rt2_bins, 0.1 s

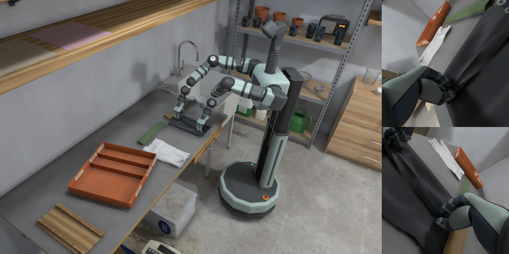R 613 -119 876, 1 1 -100, 61 79 1, 10, tips 12 28 105, 18 50 105, 3 51 105, -11 50 102. L 478 27 873, 0 2 -100, -71 -71 -2, 11, tips 13 -27 104, 17 -51 105, 3 -51 105, -11 -51 102. Base. Camera 740 1450 2039, -11 -78 -62, -99 11 3

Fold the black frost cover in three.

0 128 127 128 128 128 128 212 128 130 128 128 127 129 127 126 128 128 126 128 128 127 128 128 128 128 196 129 124 127 128 128 128 128 130 127 128 128 128 128 128 128
